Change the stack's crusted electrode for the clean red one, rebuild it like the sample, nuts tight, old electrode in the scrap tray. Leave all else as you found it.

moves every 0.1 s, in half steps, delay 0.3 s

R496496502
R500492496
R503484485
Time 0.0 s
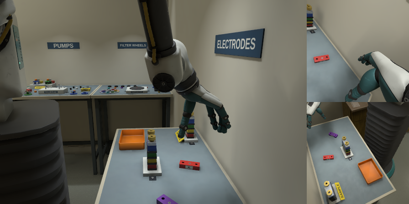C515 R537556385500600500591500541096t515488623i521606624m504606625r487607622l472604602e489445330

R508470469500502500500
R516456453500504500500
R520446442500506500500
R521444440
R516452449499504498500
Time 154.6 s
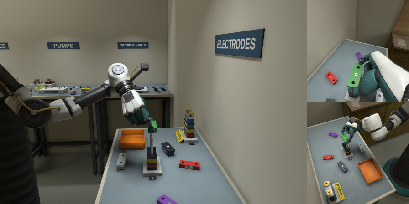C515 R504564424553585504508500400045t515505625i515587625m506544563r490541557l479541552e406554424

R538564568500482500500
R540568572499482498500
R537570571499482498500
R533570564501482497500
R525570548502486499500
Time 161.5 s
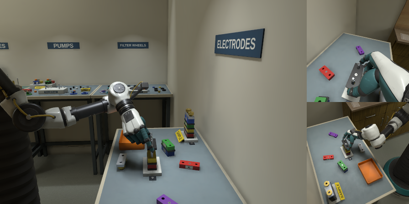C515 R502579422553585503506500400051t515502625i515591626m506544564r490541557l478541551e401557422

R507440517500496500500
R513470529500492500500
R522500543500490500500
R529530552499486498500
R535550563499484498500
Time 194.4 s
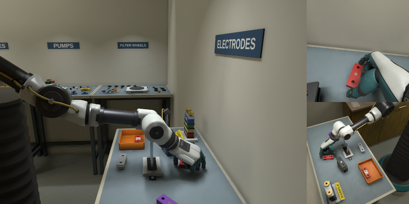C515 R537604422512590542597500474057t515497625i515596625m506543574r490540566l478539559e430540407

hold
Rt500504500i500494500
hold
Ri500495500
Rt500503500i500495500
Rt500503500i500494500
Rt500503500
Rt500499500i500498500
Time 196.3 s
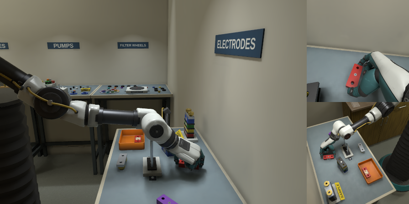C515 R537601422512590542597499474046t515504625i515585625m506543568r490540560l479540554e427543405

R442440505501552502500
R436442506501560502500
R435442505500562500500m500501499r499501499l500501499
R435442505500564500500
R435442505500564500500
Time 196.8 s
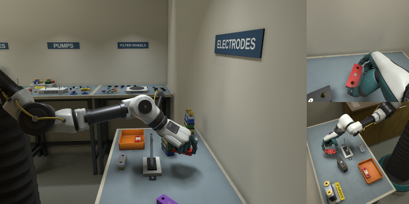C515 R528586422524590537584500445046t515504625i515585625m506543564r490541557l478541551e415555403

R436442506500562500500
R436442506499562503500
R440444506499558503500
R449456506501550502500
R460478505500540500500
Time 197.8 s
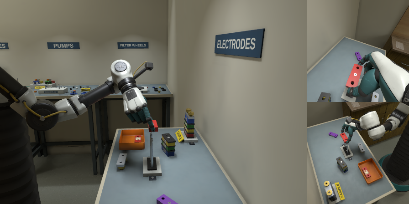C515 R502566422544590502506500400046t515504625i515585625m506544563r490542556l478541551e409556424

hold
hold
R496498500
R497502499498500501500
R496506497
R497508499
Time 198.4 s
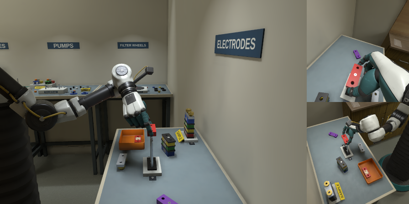C515 R502569422544590502505500400046t515504625i515585625m506544563r490542556l478541551e409556424

R497508499
R498506501
R496506502
R496506502
R496506500
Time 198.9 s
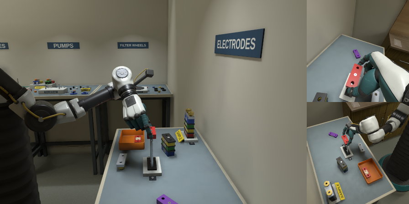C515 R502572422543590502505500400046t515504625i515585625m506544563r490542556l478541551e408557423

R496506500
hold
hold
hold
R498508501
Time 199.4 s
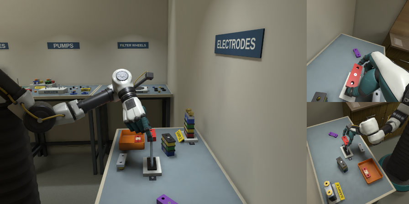C515 R502574422543590502505500400046t516504625i515585625m506544563r490542556l478541551e407558423

R498522501
R496542502
R496554500
R496564500
R496564502
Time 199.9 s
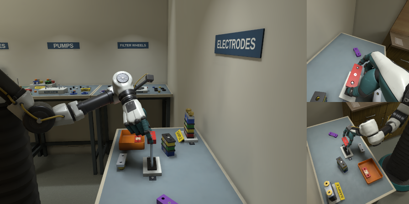C515 R502578422543590502505499400046t516504625i515585625m506544563r490542556l478541551e406558422

R496560502
R496550500
R496536500
R497522499
hold
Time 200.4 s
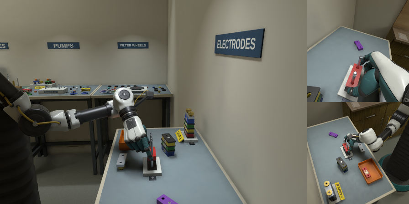C515 R502594422543590501505499400046t516504625i515585625m506544563r490542556l478541551e404560421

hold
R496496502
hold
hold
Rt501508500i500493500
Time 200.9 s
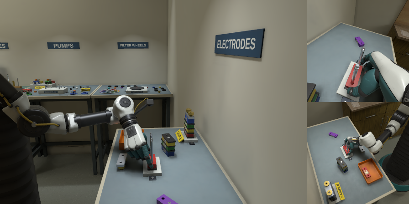C515 R502599422543590502505499400047t516503625i516586625m506544563r490542556l478541551e403560421

Rt500499500i500499500
Rt500498500i500502500
Rt500496500i500504500
Rt500490500i500513500m500499503r500499502l500499501
Rt500492500m500500506r501497503l501498505
Rt499497500i500507500m500500506r500499506l500499504
Rm500500506l500499503
R495488498m500500505r500499503l501499504
R488474499r500500502l501499504
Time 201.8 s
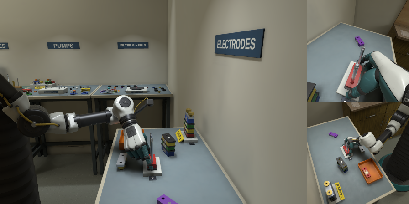C515 R502599422543590502505500400064t516493625i516600625m506544569r490540560l478540554e403560421

R475452500m500500502r500500502
R465426502500498500500r500500502
R463406510499496498500r500500502l500500501
R469400523500494496500
R485404541499488494500
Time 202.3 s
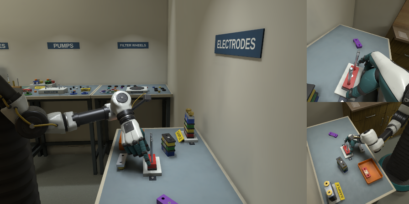C515 R498592422543590502505500400062t515495625i516599626m506544574r490540564l479539559e402561421

R506412560501484493500
R523430569503480492500
R535450572502480490500
R543478566502482490500
R546506555501486493500
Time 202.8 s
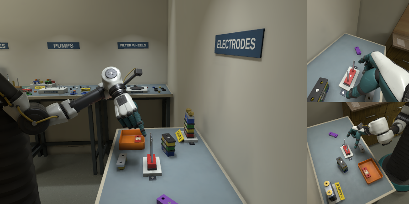C515 R496568433547588508516500401062t515495625i516599626m506544574r490540566l479539559e401559430

R547538539502492495500
R550564526501496497500
R544568515
R531552508
R516528505
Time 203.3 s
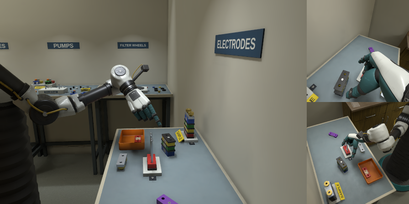C515 R509573446551585513527499404062t515495625i516599626m506544574r490540566l479539559e406554435

R504510503
hold
hold
hold
hold
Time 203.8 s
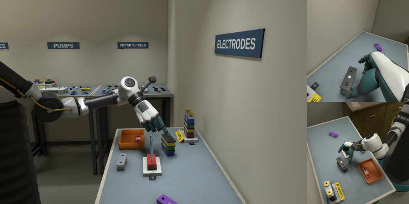C515 R514581447551585514527499404062t515495625i516599626m506544574r490540566l479539559e409552435

hold
R498496501
R498496501
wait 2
R505508502502500499500
R513518502
R518530504
R519534506
R516528505
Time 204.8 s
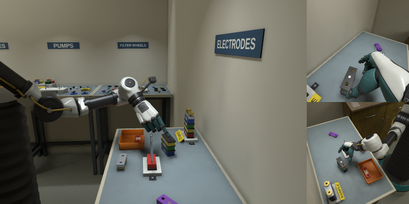C515 R515582447551585514527500404062t515495625i516599626m506544574r490540566l479539559e410551435

R509514504
R502504504
hold
hold
hold
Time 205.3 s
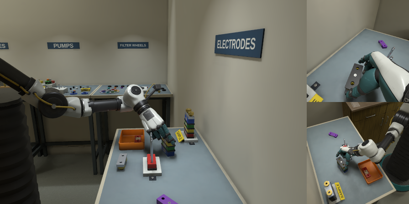C515 R519589448551585514527500404062t515495625i516599626m506544574r490540566l479539559e414548436

hold
Rt500503500i500496500
hold
Rt500503499i500497499
Rt500503499i500497499
Rt500503500i500496500
Rt500506500i500494500
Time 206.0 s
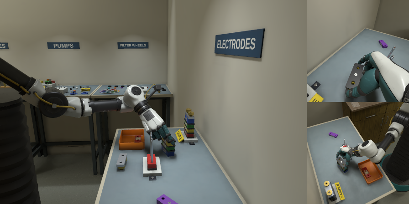C515 R519589448551585514527500404056t515498625i516595626m506544574r490540566l479539559e413548436

Rt500503500i500497500
Rt500508501i500492501m500500499r500500499l500500499
Rt500514501i500487501m500500497r500500497l501500497
Rt500517501i500484501
Rm500500497r500500497l501501497
Ri501484500m500500497r500500497l501501497
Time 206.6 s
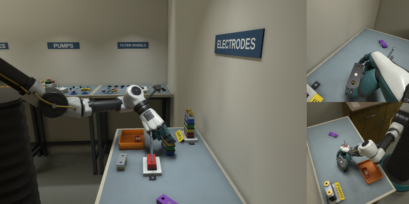C515 R519589448551585514527500404052t515501624i515592625m506544573r490540565l478539559e413548436

Rm500500497
Rm500500497r500500497l500500498
R497490499
R497480499m500500497r500501497l500500498
R495464496
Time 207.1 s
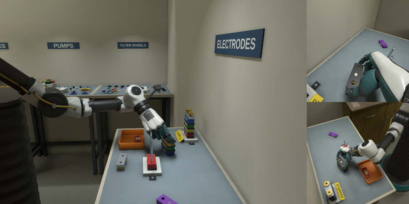C515 R519589448551585514527500404051t515501625i515591625m506544568r490540560l479540554e413548436

R491446491500502500500t501516500m500500497l500501498
R481438476500506500500
R470442459500510500500m500501498r500501499l500501499
R458448441500514500500
R452450430500518500500
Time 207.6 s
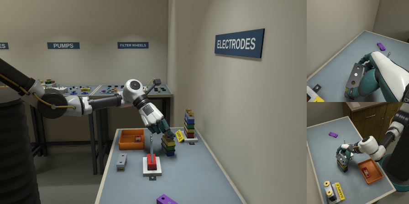C515 R518580446551585514525500403051t515501625i515591625m506544564r490541557l478540552e412550435

R451452427500518500500r499502499l500501500
R453456432500518500500
R459470443500514500500
R469490458498512501500
R479508473498508501500
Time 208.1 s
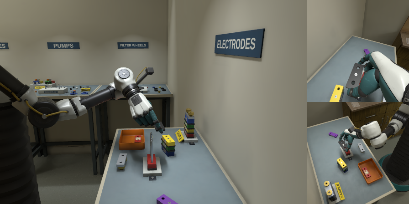C515 R507568429553585507512501401052t515501624i515591625m506545563r490543556l478542551e408556426

R488520486
R495520496
R497512499
hold
hold
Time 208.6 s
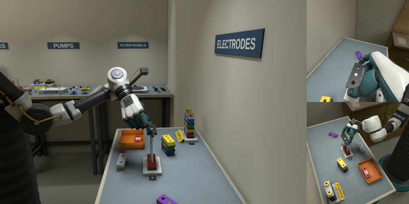C515 R502571422553585503506501400052t515501624i515591625m506545563r490543556l478542551e405559422

hold
R496498502499502498500
R496502505
R496506505
R496508502
R496506502500502500500
R496506502
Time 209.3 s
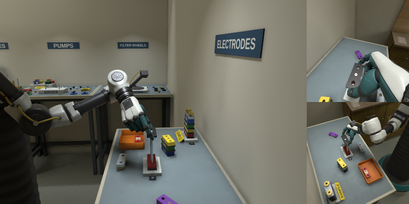C515 R502572422553585503505500400052t515501624i515591625m506545563r490543556l478542551e404560422

R498504501
R497506499
R497506499
R496504502
R496500502
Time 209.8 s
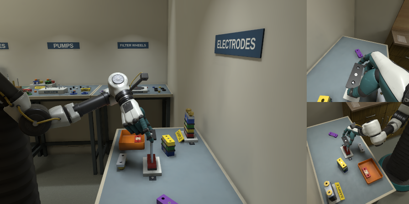C515 R502575422553585502504500400052t515501624i515591625m506545563r490543556l478542551e404560422

hold
hold
R496510502
R496528502
R496550502
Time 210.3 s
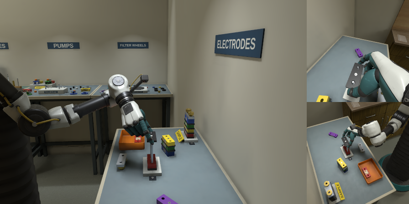C515 R502576422553585502504500400051t515502624i516591625m506545563r490543556l478542551e403560422

R497564499
R497568499
R498560501
R496544502
R496526502
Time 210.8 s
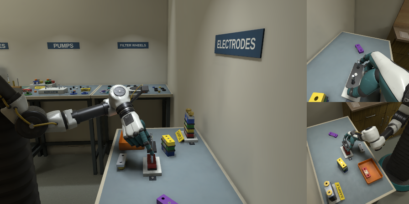C515 R502589422553585502504500400051t515502624i516591625m506545563r490543556l478542551e401562421

R496510500
hold
R498496501
hold
hold
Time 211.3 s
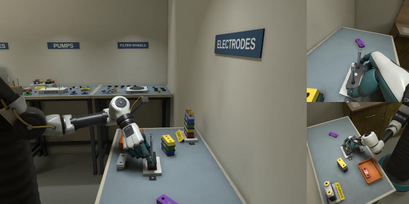C515 R502597422553585502504500400051t515502624i516591625m506545563r490543556l478542551e400562421

Rt500508501i500492501
Rt501500500i501500500
Rt500498500i500502500
Rt500496500i500504500
Rt500494500i500507500m500499503r500499502l500499501
Ri500505500m500499507r501497503l500500503
Rt500498500m500498507r500498506l500499503
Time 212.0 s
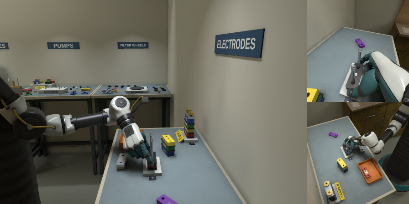C515 R502597422553585502504500400056t515499624i516594625m506545563r490543556l478542551e400562421

Rm500500506r500499504l501498506
R496488500i499499500m500500505
R496474500r500500502l500500503
R498448501r500500502l500500502
R498420501r500500502
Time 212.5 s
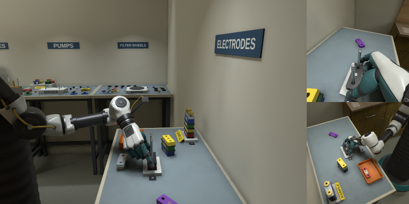C515 R502596422553585502504500400062t515495624i516599625m506543572r490540562l478539557e400562421

R499400503m500500501r500500502
R497392504r500500502
R499398512499496498500r500500502
R500420525499492498500
R503450548500486500500
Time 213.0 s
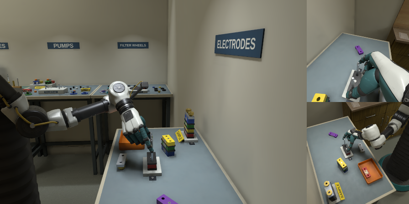C515 R502576422553585502504500400061t515495624i515598625m506543574r490540565l478539559e403560422

R506478569500480500500
R512504579500476500500
R520528582500476500500
R532548569500482500500
R538564548500488500500
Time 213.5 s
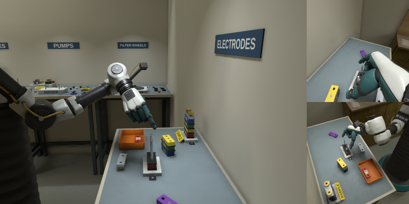C515 R504566436552585509518500402061t515495624i515598625m506543574r490540566l478539559e405557431

R537562528
R528548515
R516526505
R504510503
hold
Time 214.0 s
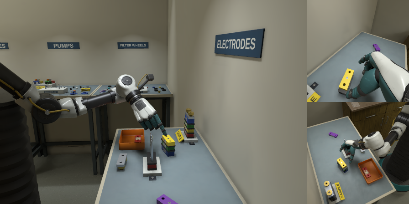C515 R513580447551585514527500404061t515495624i515598625m506543574r490540566l478539559e408553435

hold
R497496499
R499498498
R504508500500498500500
R511520503
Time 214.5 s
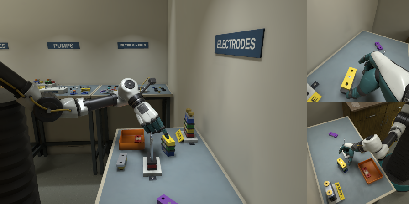C515 R514582448551585514527500404061t515495624i515598625m506543574r490540566l478539559e409552435

R516530505500498500500
R519534506
R516528505
R509516504
R501506502
